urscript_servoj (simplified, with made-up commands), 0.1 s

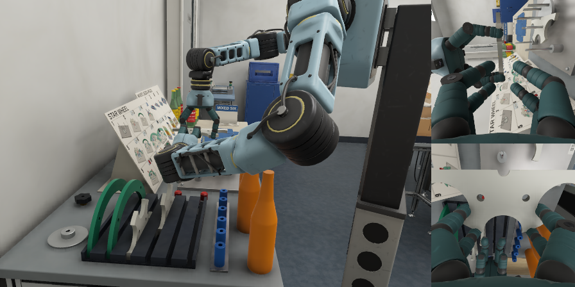R joints 78 -6 -97 72 -99 80 47, 414 116 190, -1 2 -100, -85 -53 0, 84, tips 20 -50 132, 19 50 132, -19 43 133, -19 -42 133. L joints -20 44 -9 96 140 -56 -116, 394 188 181, 40 -91 -5, 2 7 -100, 23, tips 19 21 130, 19 -19 130, -19 -19 130, -19 19 130. Torso joints 855. Base. Camera -78 879 426, 47 -83 -29, -86 -50 4
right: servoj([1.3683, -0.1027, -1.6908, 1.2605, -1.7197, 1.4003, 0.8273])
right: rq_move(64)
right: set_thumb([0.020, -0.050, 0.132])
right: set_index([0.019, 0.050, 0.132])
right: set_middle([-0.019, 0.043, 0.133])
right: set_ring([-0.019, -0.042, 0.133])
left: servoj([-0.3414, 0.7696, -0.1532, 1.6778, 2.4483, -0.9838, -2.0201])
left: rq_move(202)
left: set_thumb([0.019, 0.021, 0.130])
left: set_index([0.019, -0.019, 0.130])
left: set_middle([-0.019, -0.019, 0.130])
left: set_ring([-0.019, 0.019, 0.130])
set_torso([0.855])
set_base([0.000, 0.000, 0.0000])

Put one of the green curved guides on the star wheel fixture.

right: servoj([1.3746, 0.0095, -1.7133, 1.4073, -1.7267, 1.3864, 0.6734])
right: rq_move(98)
right: set_thumb([0.018, -0.031, 0.132])
right: set_index([0.020, 0.020, 0.131])
right: set_middle([-0.018, 0.028, 0.132])
right: set_ring([-0.018, -0.027, 0.132])
left: servoj([-0.2522, 0.8949, -0.1762, 1.6293, 2.3646, -1.0668, -1.9809])
left: rq_move(235)
left: set_thumb([0.019, 0.012, 0.128])
left: set_index([0.019, -0.006, 0.126])
left: set_middle([-0.019, -0.005, 0.126])
left: set_ring([-0.019, 0.006, 0.126])
set_base([0.000, 0.000, 0.0005])
